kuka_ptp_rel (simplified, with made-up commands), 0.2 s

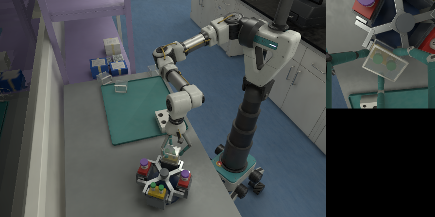R joints 73 23 -80 96 74 -96 131, 585 -26 163, 1 -2 -100, 50 -87 3, 56, tips 0 -32 198, 31 19 199, -30 19 199. Torso joints 444. Base. Camera 1093 471 1054, -50 -56 -66, -75 66 1

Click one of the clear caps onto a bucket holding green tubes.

PTP_REL {A1 -0.39, A2 -0.06, A3 -0.20, A4 -0.37, A5 -0.37, A6 0.40, A7 -0.26}
GRIP(41.4)
SET_index({index_x 1.9, index_y -1.2, index_z 0.8})
SET_middle({middle_x -2.7, middle_y -1.3, middle_z 1.5})
